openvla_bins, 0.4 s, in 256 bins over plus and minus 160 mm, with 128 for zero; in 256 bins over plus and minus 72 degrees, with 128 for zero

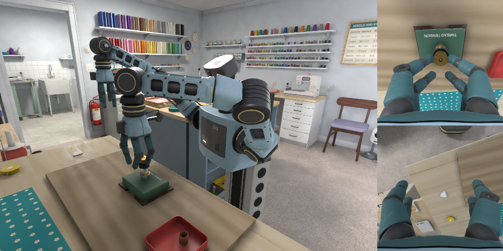R -345 -102 876, -1 95 31, 46 28 -84, 112, tips 19 -66 131, 19 66 131, -19 66 131, -19 -66 131. L -144 98 584, -1 95 31, 67 24 -70, 23, tips 18 20 131, 19 -19 131, -19 -16 130, -19 18 130. Base. Camera 384, 1 -95 -31

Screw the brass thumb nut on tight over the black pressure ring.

128 128 128 128 128 128 255 128 128 128 128 128 128 128 128 128 128 128 128 125 126 135 128 181 145 14 128 124 127 128 134 126 128 132 127 128 123 126 128 128 128
